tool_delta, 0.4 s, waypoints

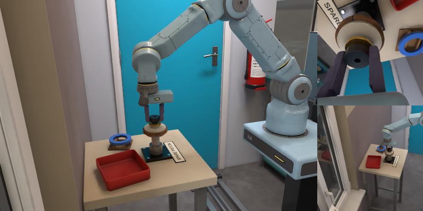R -42 305 782, 0 100 0, -99 0 -12, 34. Camera 442, -1 32 95, 100 4 0

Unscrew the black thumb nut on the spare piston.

R514493501500500390490
